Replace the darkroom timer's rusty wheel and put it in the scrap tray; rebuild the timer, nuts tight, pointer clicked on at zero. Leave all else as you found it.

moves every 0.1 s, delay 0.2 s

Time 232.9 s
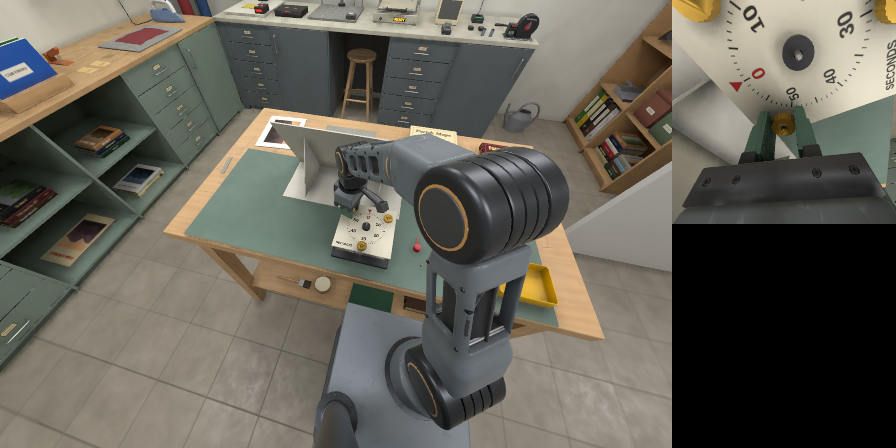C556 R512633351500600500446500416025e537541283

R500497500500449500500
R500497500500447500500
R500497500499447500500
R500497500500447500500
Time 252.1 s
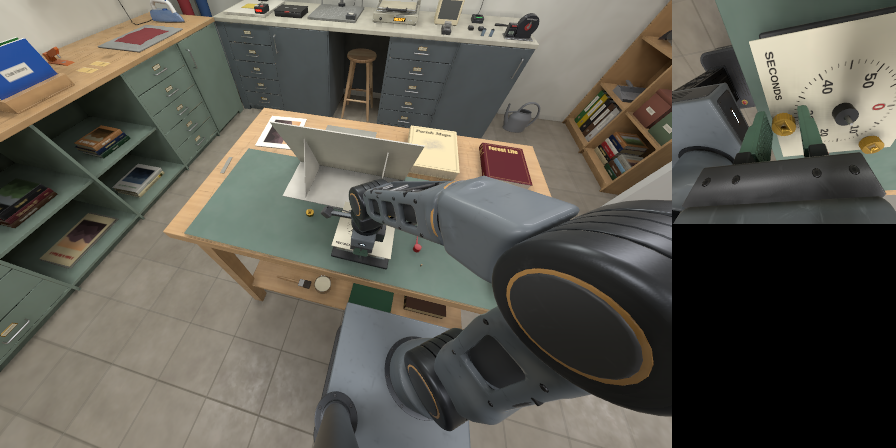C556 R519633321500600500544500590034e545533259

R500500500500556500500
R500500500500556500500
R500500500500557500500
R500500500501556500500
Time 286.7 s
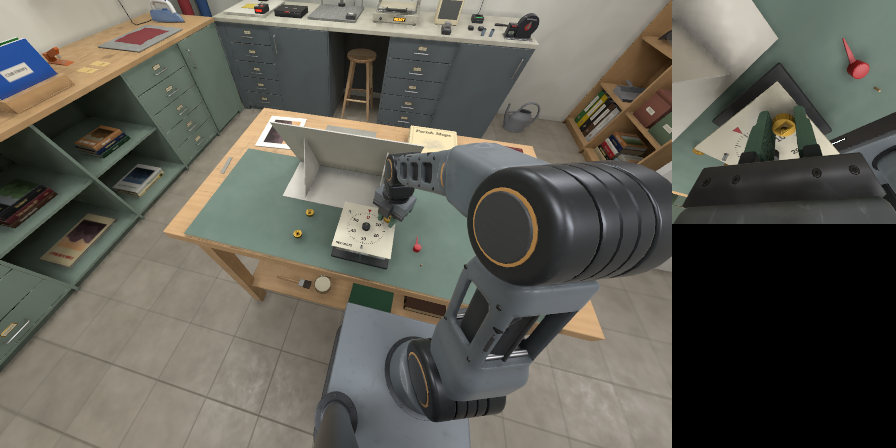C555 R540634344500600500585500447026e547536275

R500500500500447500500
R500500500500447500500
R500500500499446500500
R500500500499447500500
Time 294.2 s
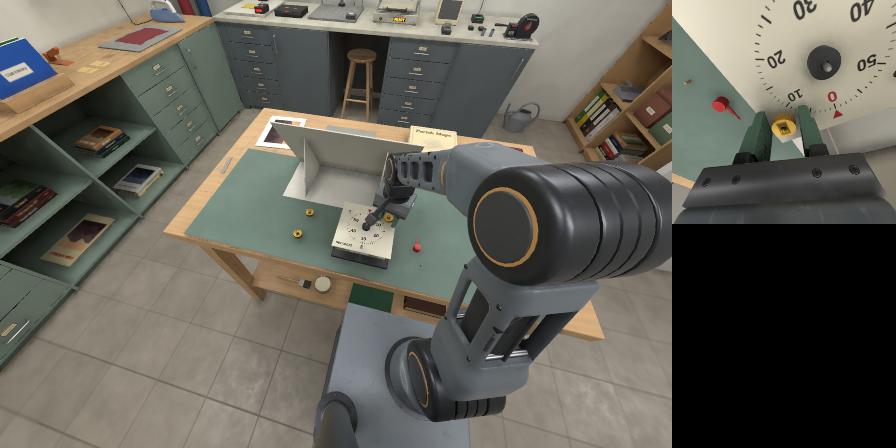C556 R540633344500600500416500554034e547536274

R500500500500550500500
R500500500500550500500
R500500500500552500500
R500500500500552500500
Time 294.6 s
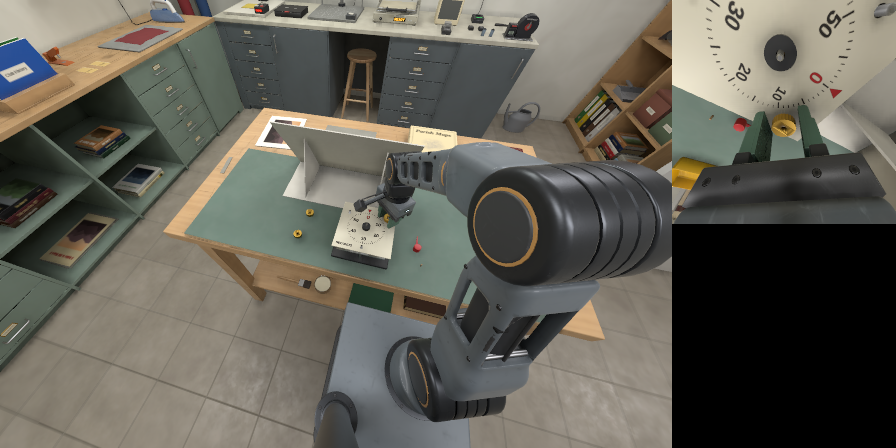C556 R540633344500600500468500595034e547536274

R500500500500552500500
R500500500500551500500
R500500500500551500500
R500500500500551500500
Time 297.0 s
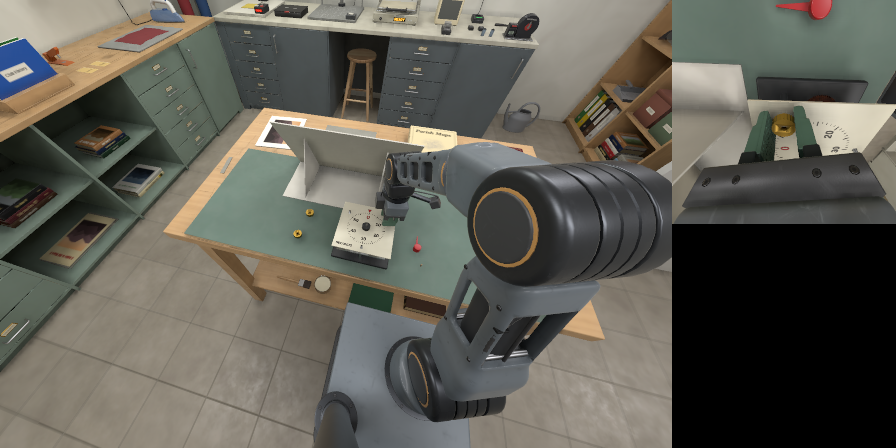C555 R540633344500600500513500401026e547536274

R500500500499447500500
R500500500499447500500
R500500500500447500500
R500500500500447500500
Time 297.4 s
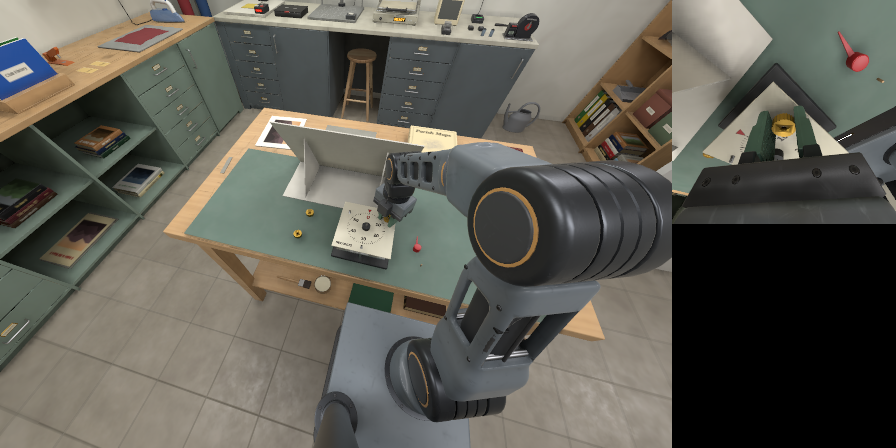C556 R540633344500600500579500439026e547536274

R500500500500446500500
R500500500499446500500
R500500500499447500500
R500500500500447500500
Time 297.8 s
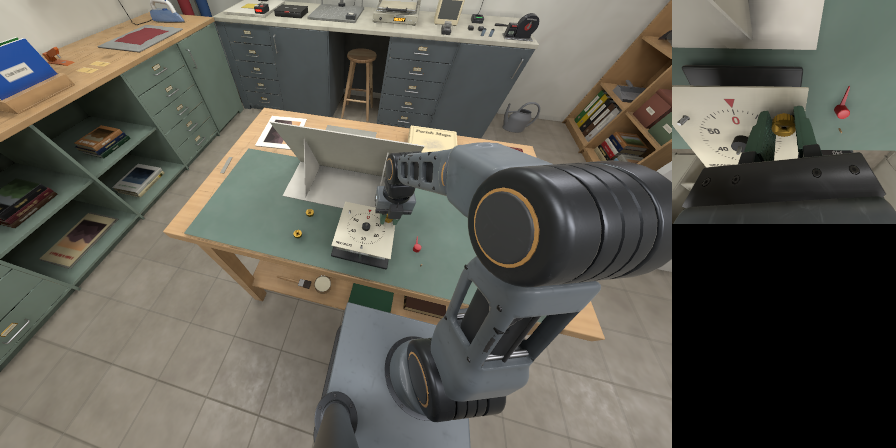C555 R540633344500600500599500513026e547536274

R500500500500447500500
R500500500500447500500
R500500500500447500500
R500500500500447500500
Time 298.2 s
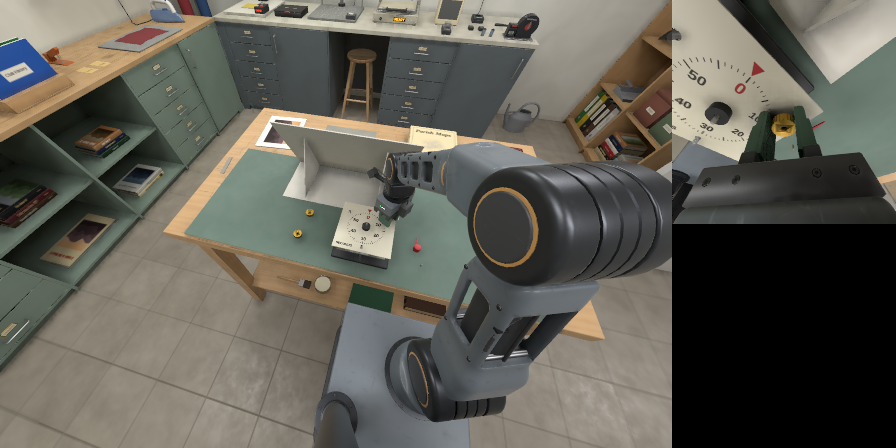C556 R540633344500600500561500579026e547536274

R500500500500447500500
R500500500500447500500
R500500500500447500500
R500500500500447500500
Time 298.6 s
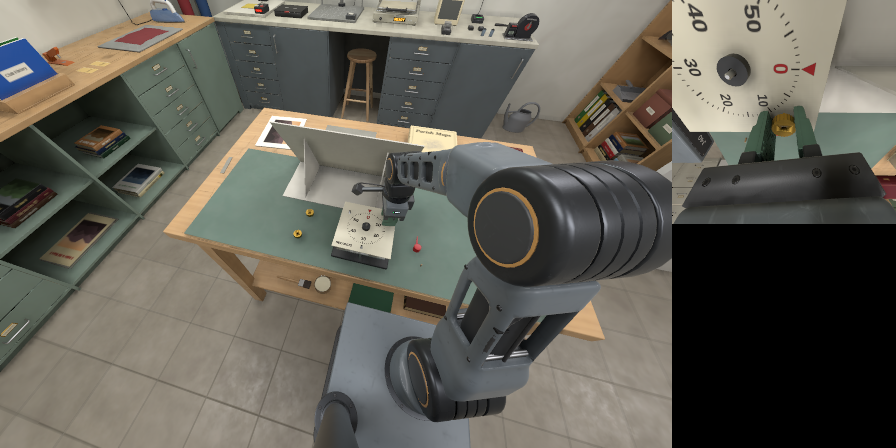C556 R540633344500600500488500599026e547536274

R500500500500447500500
R500500500499450500500
R500500500500469500500
R500500500500488500500
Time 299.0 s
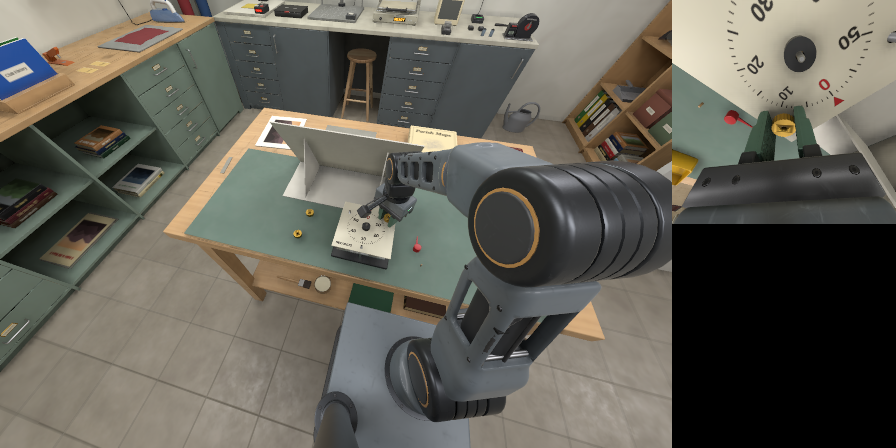C555 R540633344500600500422500563026e547536274

hold
hold
R500500500500500500510
R500500500500500500508
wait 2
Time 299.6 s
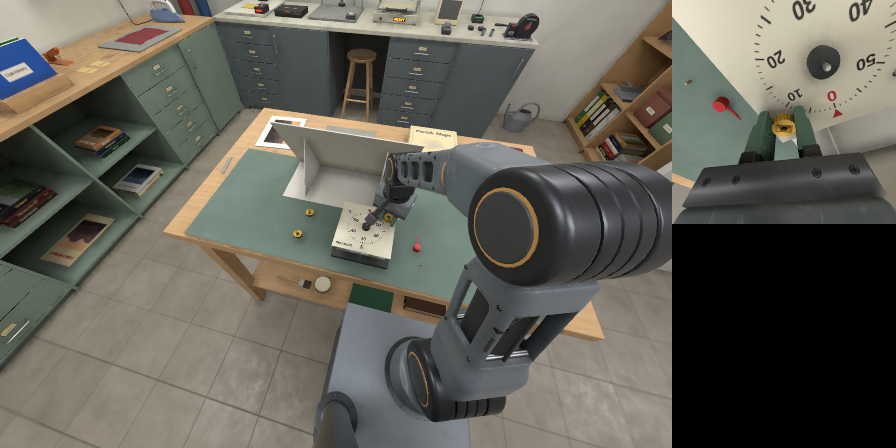C556 R540633344500600500416500555026e547536274

hold
hold
hold
R500500500500523500500
R500500500500546500500
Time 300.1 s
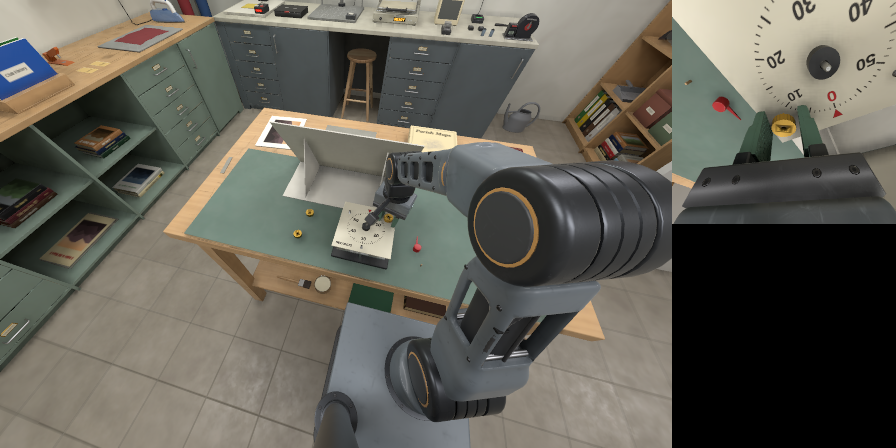C556 R540633344500600500416500555034e547536274

R500500500500556500500
R500500500500556500500
R500500500500556500500
R500500500500556500500
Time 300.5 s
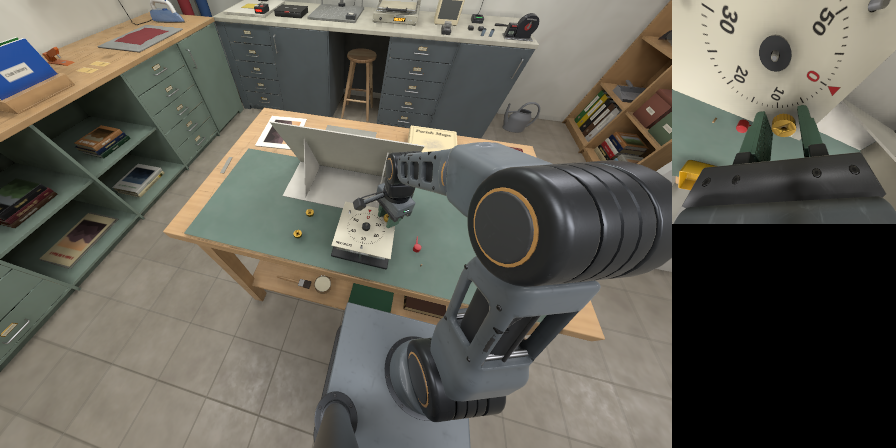C556 R540633344500600500475500597034e547536274

R500500500500557500500
R500500500500557500500
R500500500500557500500
R500499500500557500500
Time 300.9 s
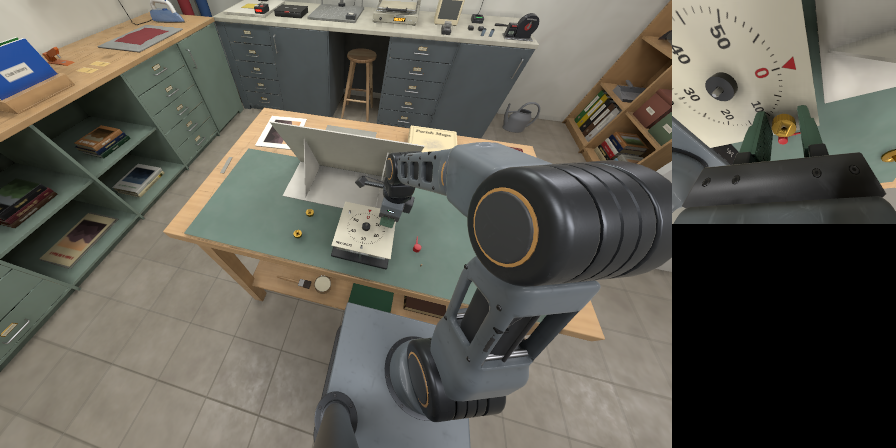C556 R540633344500600500555500583034e547536274

R500499500500557500500
R500500500500556500500
R500500500500556500500
R500500500500556500500
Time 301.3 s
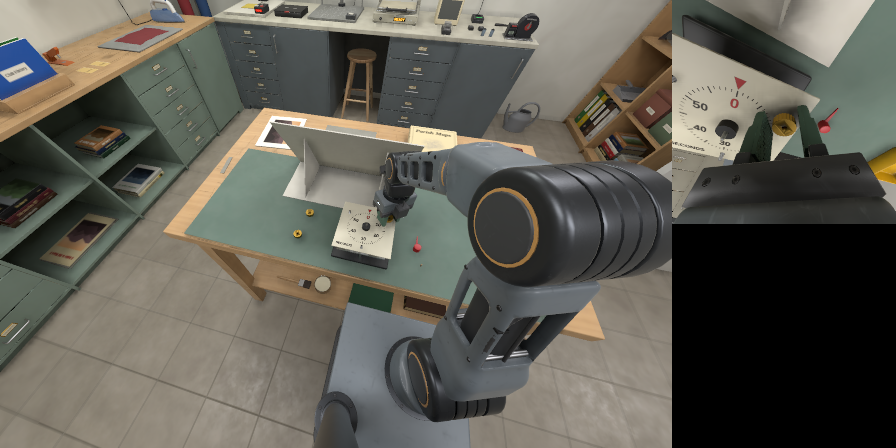C555 R540633344500600500599500515034e547536274

R500500500500556500500
R500500500500557500500
R501500500500557500500
R501500499501557500500
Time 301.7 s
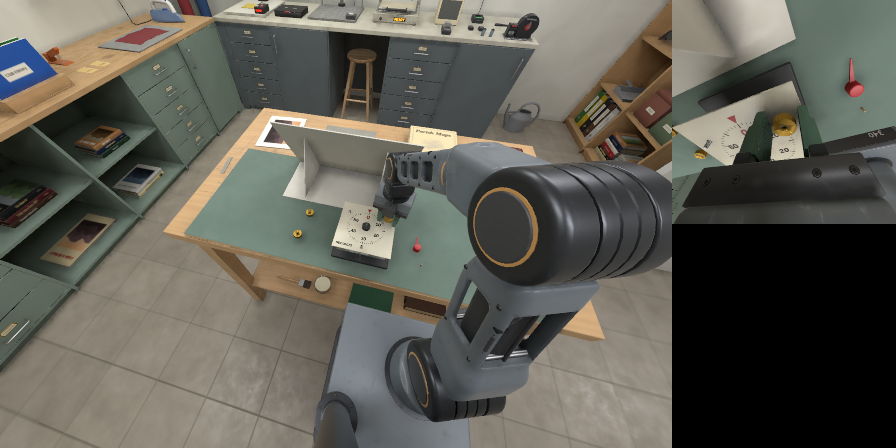C556 R540633344500600500584500446034e547536274

R500500499501557500500
R499500500500554500487
R500500501500541500500
R500500500500525500500
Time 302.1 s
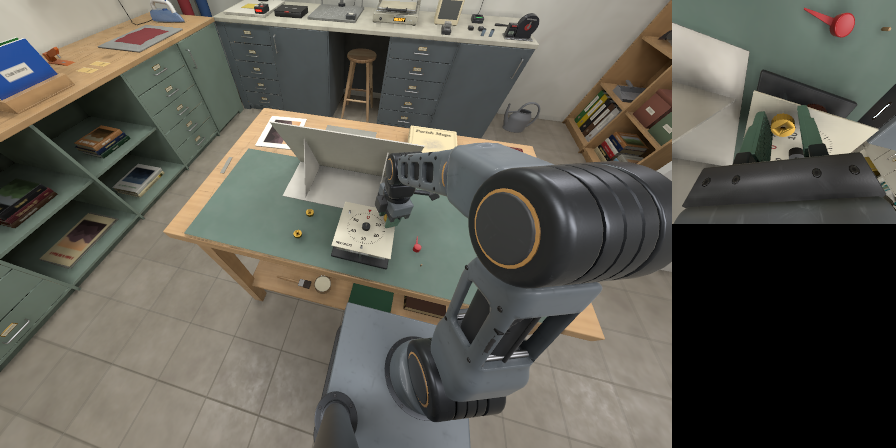C555 R540633344500600500506500400034e547536274

R500500499500512500500
R500500500500501500500
R500500501500479500500
R500500500500458500500
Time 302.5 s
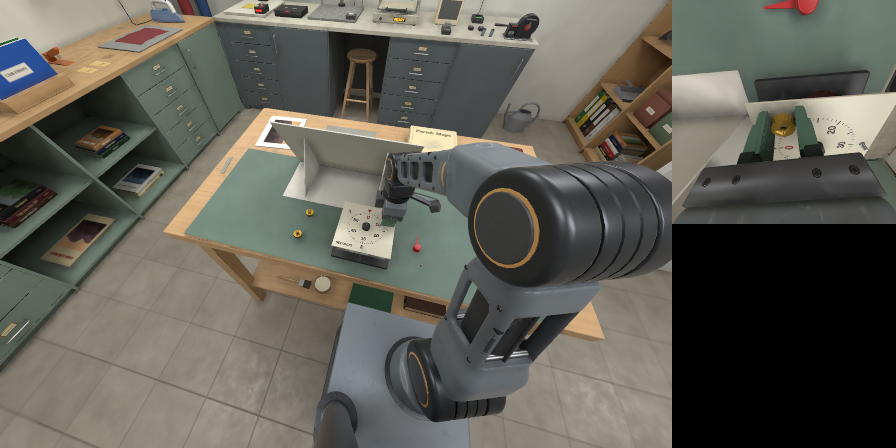C556 R540633344500600500484500401026e547536274

R500500500500448500500
R500500500499447500500
R500500500499447500500
R500500500500447500500
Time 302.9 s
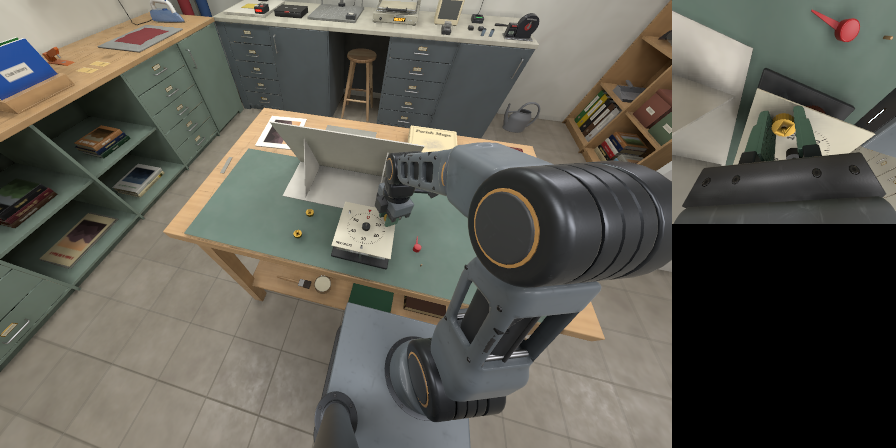C555 R540633344500600500550500413025e547536274

R500500500500447500500
R500500500500447500500
R500500500500447500500
R500500500500447500500
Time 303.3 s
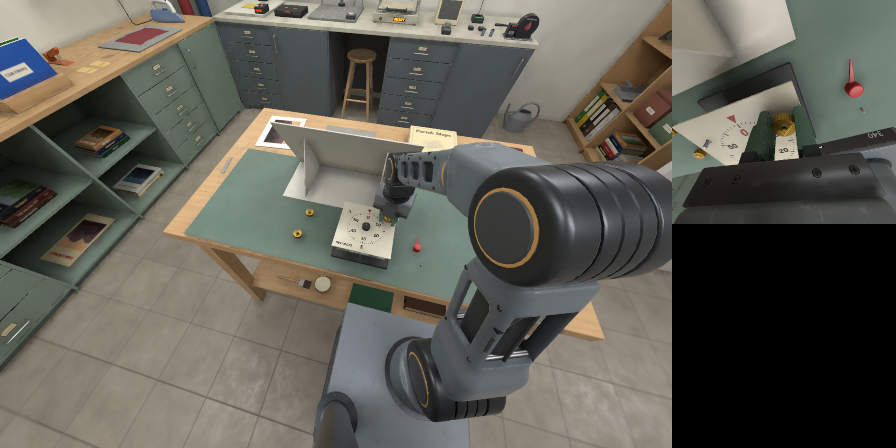C555 R540633344500600500596500474025e547536274

R500500500500447500500
R500500500500447500500
R500500500500447500500
R500500500500447499500
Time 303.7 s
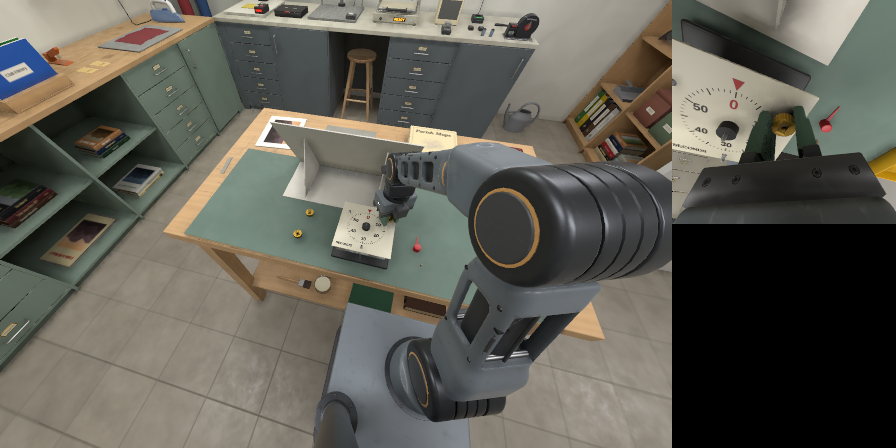C556 R540633344500600500587500549025e547536274

R500500500500447499500
R500500500500447500500
R500500500499446500500
R500500500499447500500
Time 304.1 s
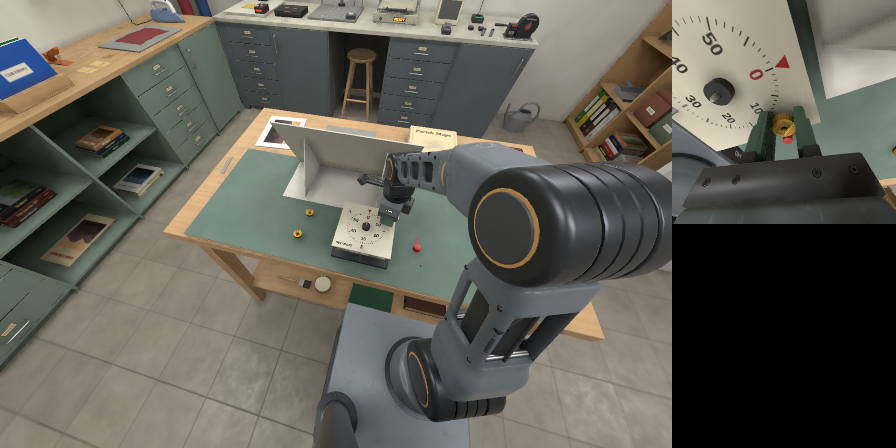C556 R540633344500600500527500596025e547536274

R500500500500447500500
R500500500500447500500
R500500500500447500500
R500500500500450500510
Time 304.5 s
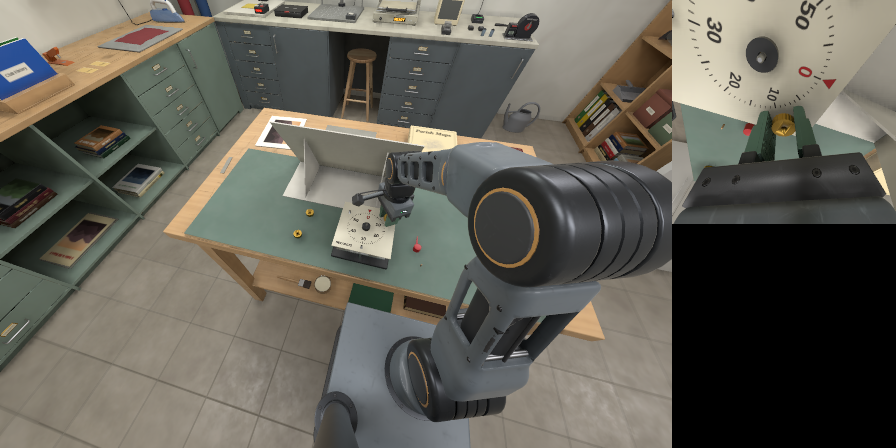C556 R540633344500600500451500587025e547536274

R500500500500468500509
hold
R500500499500498500500
hold
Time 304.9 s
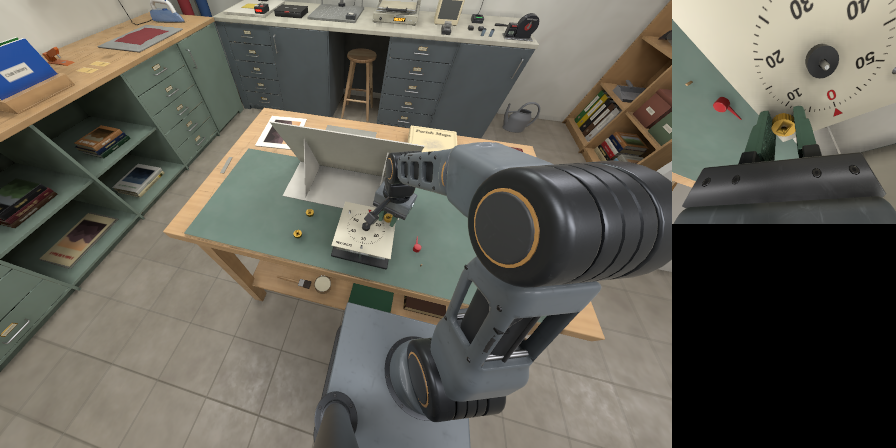C556 R540633344500600500416500555031e547536274

hold
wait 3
R500500501500521500500
R500500500500542500500
R500500500500551500500
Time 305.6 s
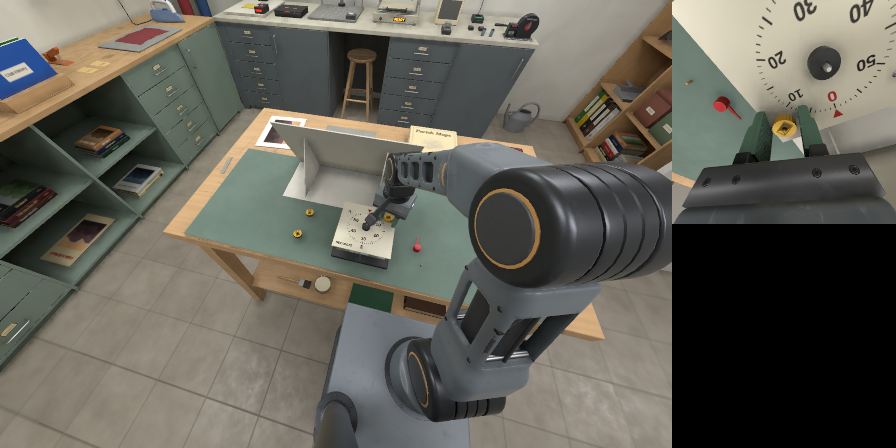C556 R540633344500600500418500557034e547536274

R500500500500551500500
R500500500500551500500
R500500500500552500500
R500499500500552500500
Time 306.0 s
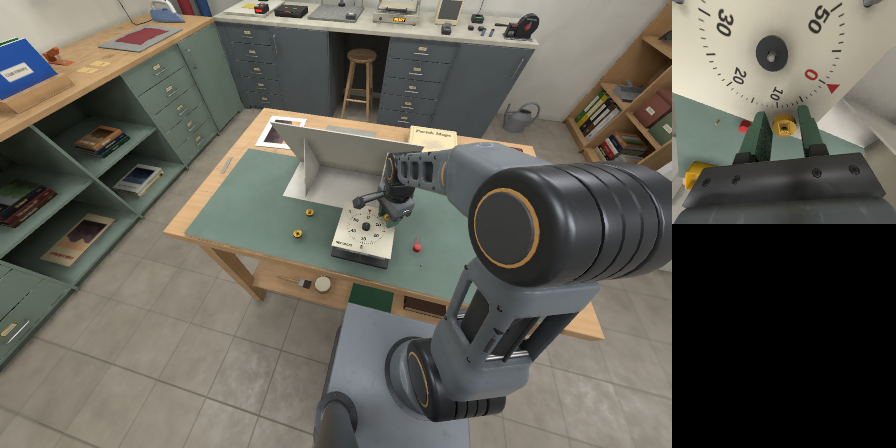C556 R540633344500600500478500597034e547536274

R500500500500552500500
R500500500500551500500
R500500500500551500500
R500500500500551500500
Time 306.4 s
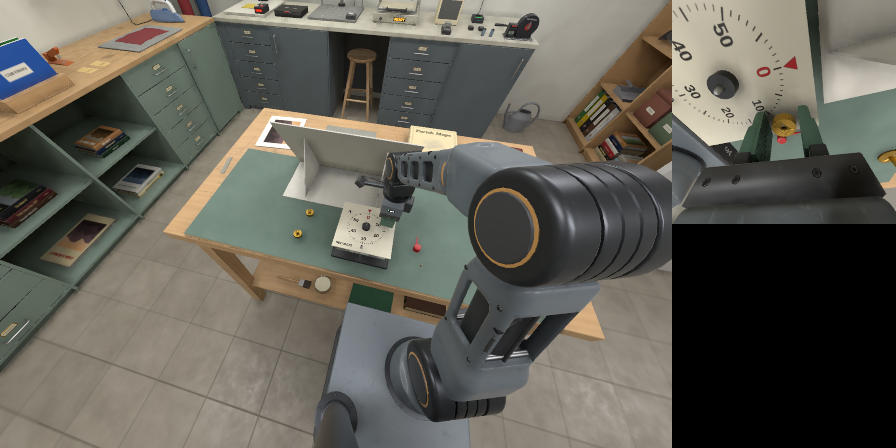C556 R540633344500600500551500586034e547536274

R500500500501551500500
R500500500501552500500
R500500500500551500500
R500500500500551500500
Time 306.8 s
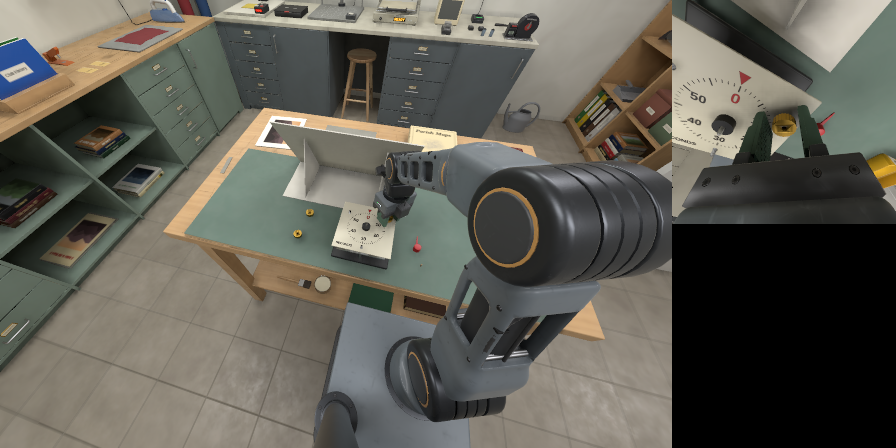C556 R540633344500600500596500528034e547536274

R500500500500551500500
R500500500500552500500
R500500500500552500500
R500500500500551500500
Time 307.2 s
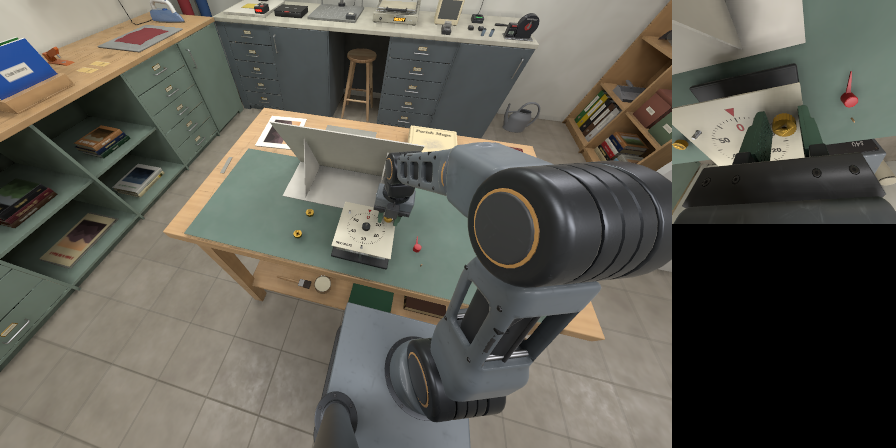C555 R540633344500600500589500454034e547536274

R500499500501551500500
R501500500501551500500
R500500500500549500487
R500500500500538500500
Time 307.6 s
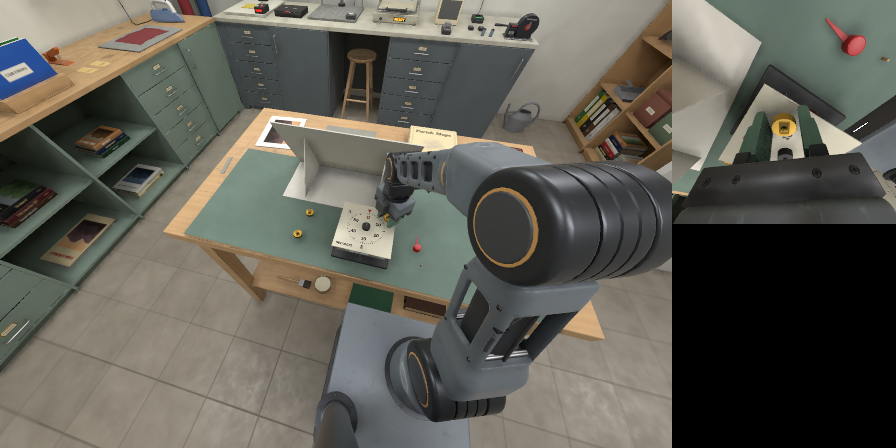C556 R540633344500600500533500405034e547536274

R500500500500525500500
R500500500500512500500
R500500500500500500500
R500498500500479500500
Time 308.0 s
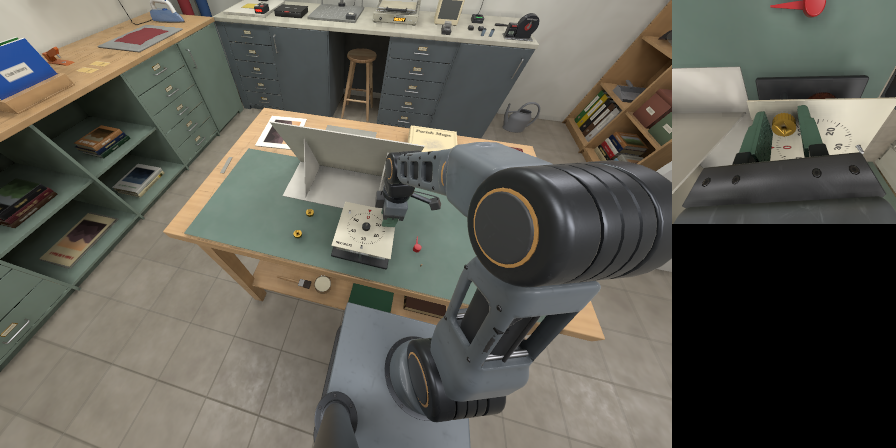C555 R540633344500600500484500401026e547536274

R500497500500459500500
R500497500500449500500
R500497500500446500500
R500497500500447500500
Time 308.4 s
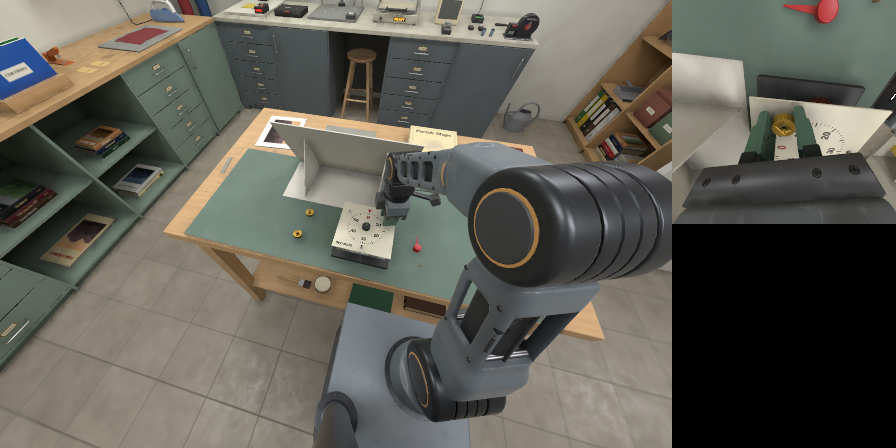C556 R540633344500600500523500403026e547536274

R500497500500447500500
R500497500499446500500
R500497500499447500500
R500498500500447500500
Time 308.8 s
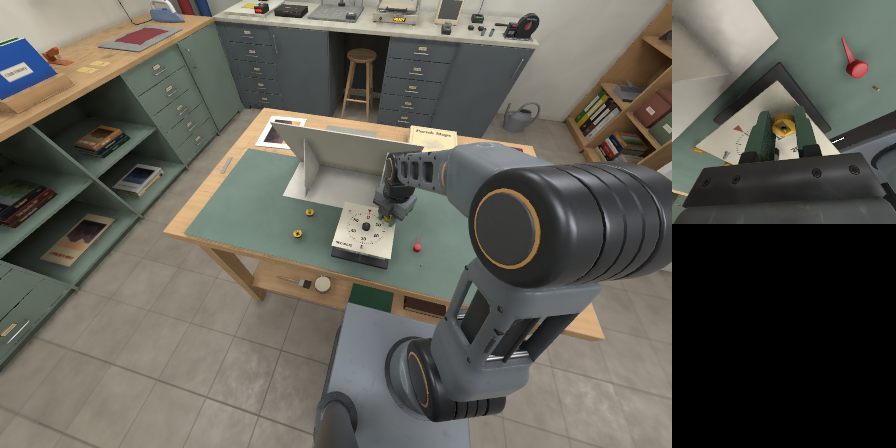C556 R540633344500600500579500439026e547536274

R500498500500447500500
R500498500500447500500
R500498500500447500500
R500498500500447500500
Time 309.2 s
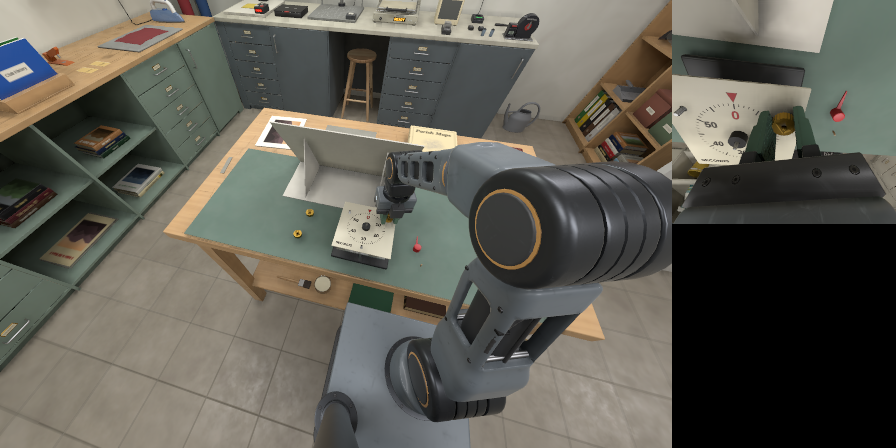C556 R540632344500600500597500523024e547536274

R500498500499447500500
R500498500499447500500
R500498500500446500500
R500498500500446500500
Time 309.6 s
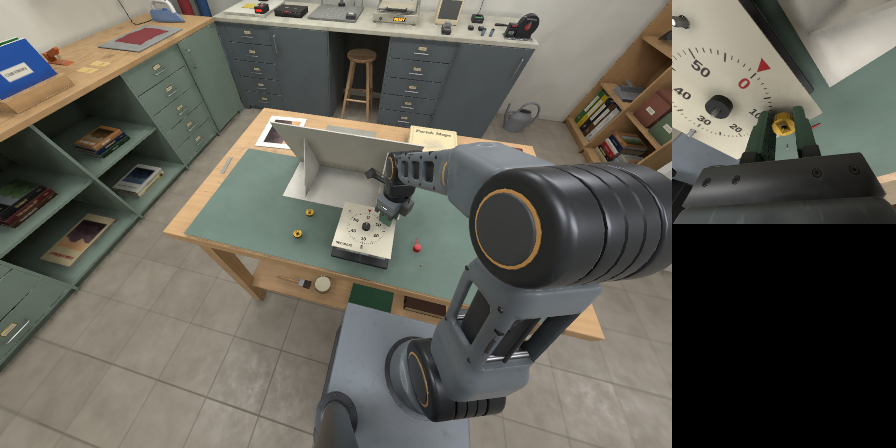C556 R540632344500600500553500585024e547536274

R500498500500447500500
R500498500500447500500
R500498500500447500500
R500500499500447500500
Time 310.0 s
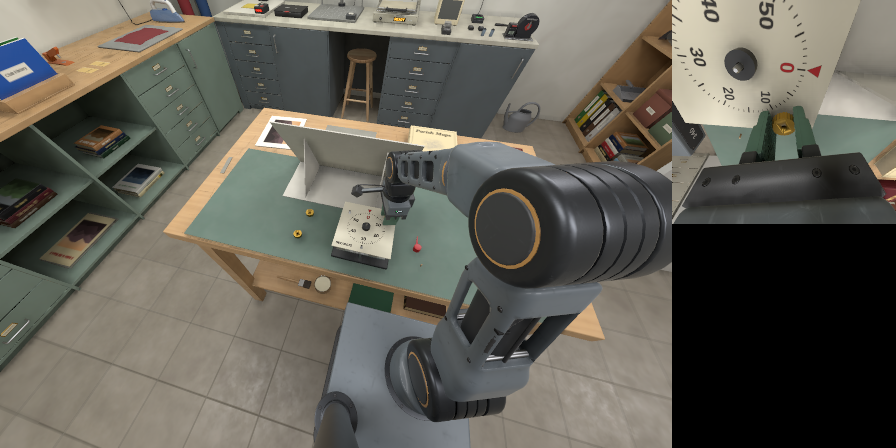C556 R540632344500600500478500598024e547536274

R500501500500450500500
R500500500500469500500
R500500500500489500500
hold
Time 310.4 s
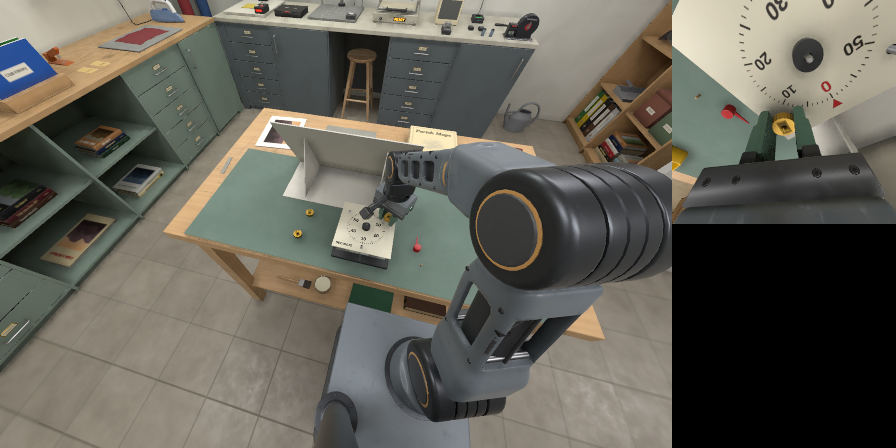C555 R540632344500600500422500563024e547536274

hold
R500492500
R501486500499501500500
R507488501500510500500
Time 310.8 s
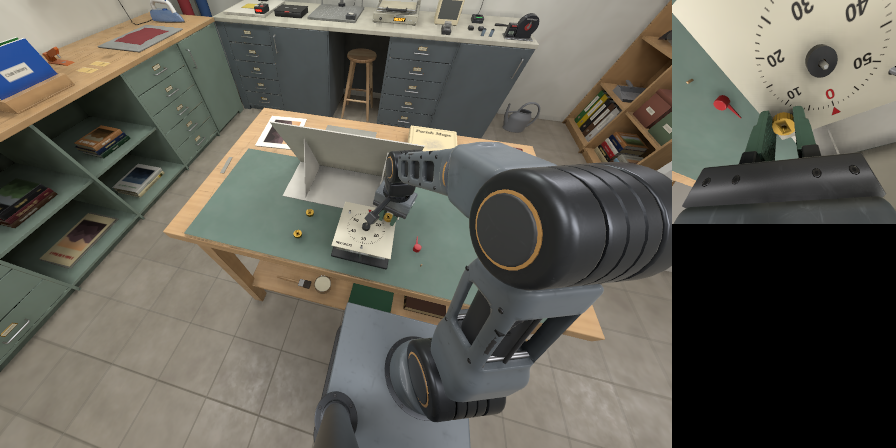C556 R540632344500600500416500555024e547536273

R515494503500521500500
R520500503500533500500
R523504503500541500500
R522507503500545499500
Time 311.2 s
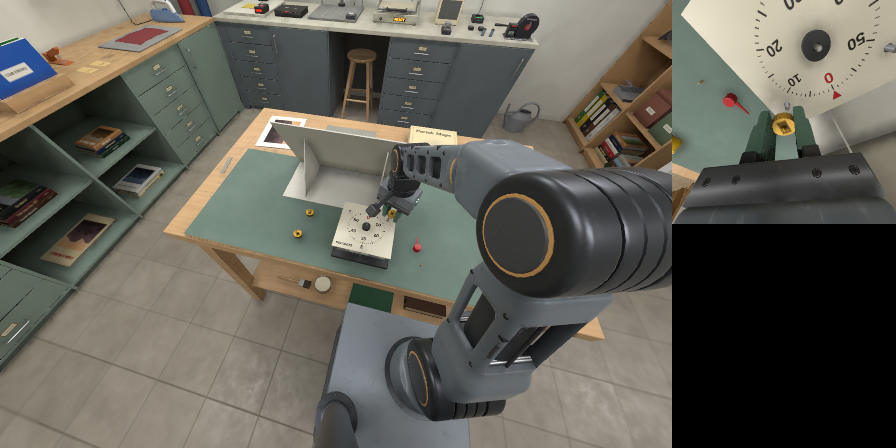C556 R544628345500600500430500571024e549535272

R520507504500547499500
R518508504500547500500
R517508503501547500500
R517509502500547500500
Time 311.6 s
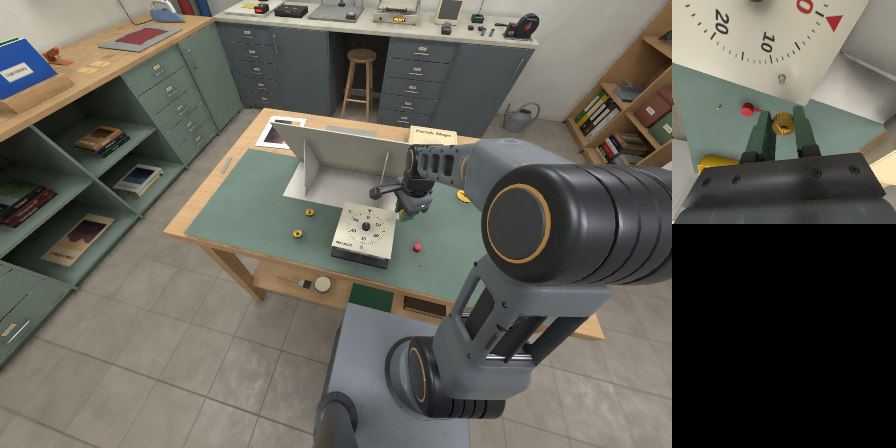C556 R552630346500600500481500598024e550536274

R516510502500546500500
R515511503500546499500
R514511502500547499500
R514513502501547500500
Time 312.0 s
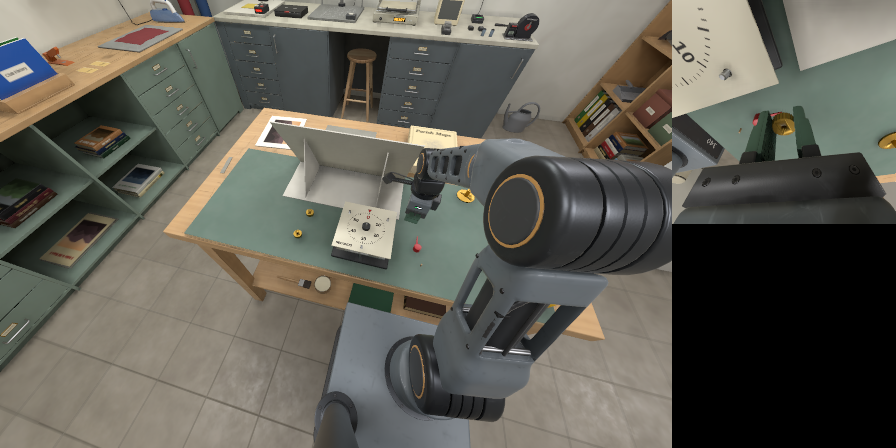C556 R560635348500600500555500584024e553538278

R514515502501547500500
R512518502500547500500
R510519502500544500500
R508520501500538500500
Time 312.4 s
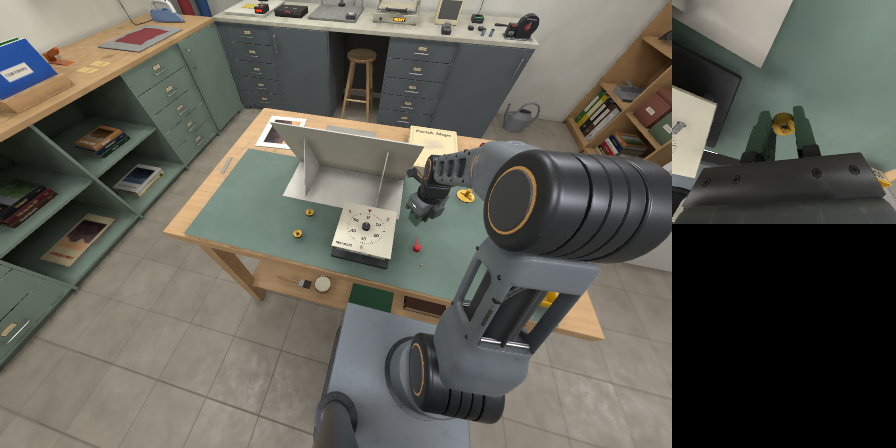C556 R566641348500600500596500529024e555540283

R505520500500531500500
R502516501500519500500
R500511500
R500506500501501500500
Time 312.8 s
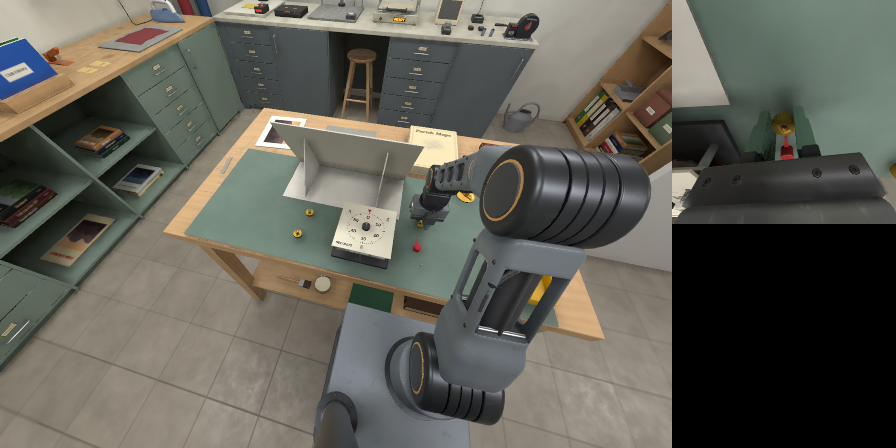C556 R568649349500600499597500477024e557543288

hold
hold
R500500500
hold
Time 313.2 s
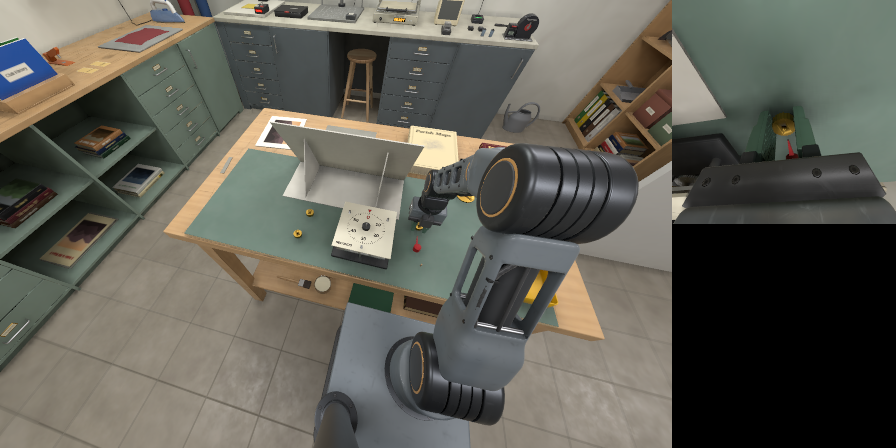C555 R569651349500600500597500475024e558543289

hold
hold
R500500500500500500511
hold
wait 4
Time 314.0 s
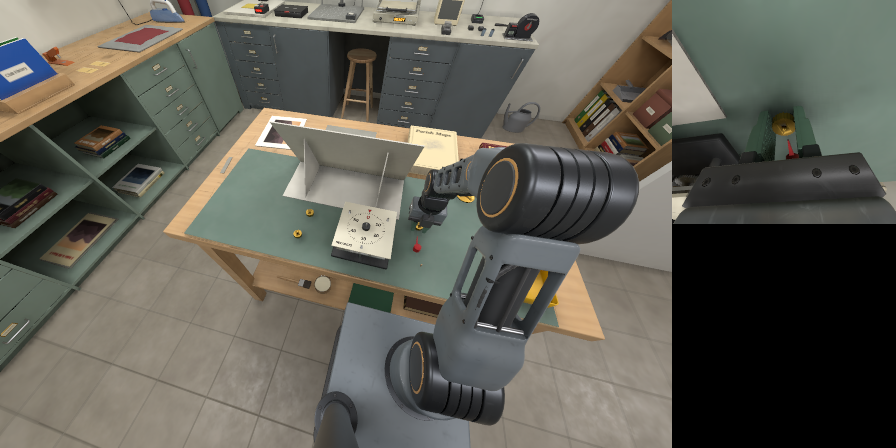C556 R569651349500600500597500475034e557543288

hold
R500492500
R499482499
R492471497500500500503
R482464496
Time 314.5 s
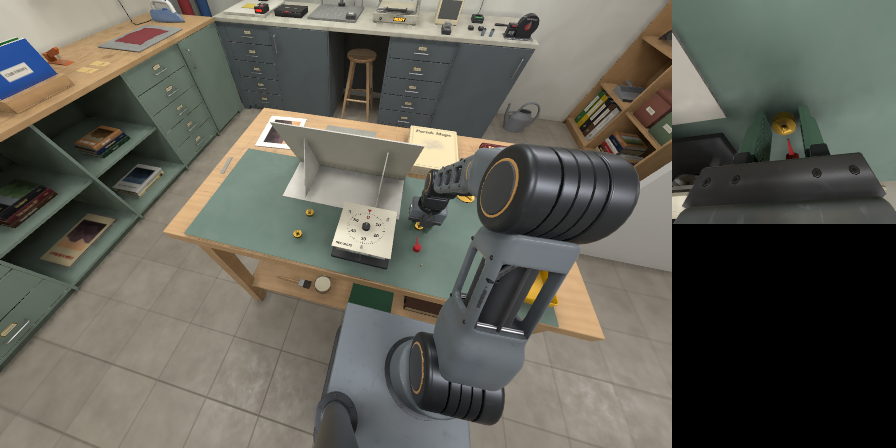C556 R569649349500600500597500475035e557542286

R470464493
R461470490
R455477489
R452482489
